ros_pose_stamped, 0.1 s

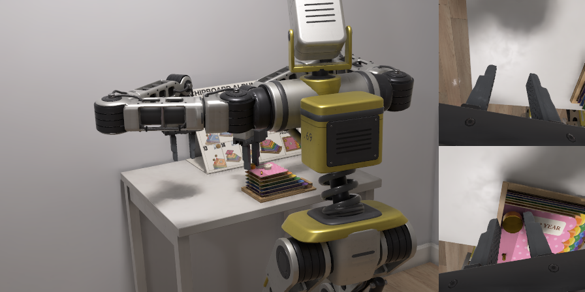R 305 94 92, 0 1 -100, 54 -84 0, 31. L 324 297 144, 1 0 -100, 0 -100 0, 40. Base. Camera -1269 672 653, 92 -28 -29, -31 -95 -5
right_pose: {position: {x: 0.3051, y: 0.0944, z: 0.0922}, orientation: {x: -0.960, y: -0.280, z: -0.001, w: 0.003}}
right_gripper: {position: 0.0307}
left_pose: {position: {x: 0.3236, y: 0.2965, z: 0.1440}, orientation: {x: -1.000, y: 0.000, z: -0.003, w: 0.001}}
left_gripper: {position: 0.0402}
base: {forward: 0.0000, left: 0.0000, turn_left: 0.000}

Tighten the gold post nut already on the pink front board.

right_pose: {position: {x: 0.3052, y: 0.0945, z: 0.0921}, orientation: {x: -0.873, y: -0.488, z: 0.000, w: 0.003}}
left_pose: {position: {x: 0.3236, y: 0.2965, z: 0.1439}, orientation: {x: -1.000, y: 0.000, z: -0.003, w: 0.001}}
base: {forward: -0.0002, left: 0.0000, turn_left: 0.000}
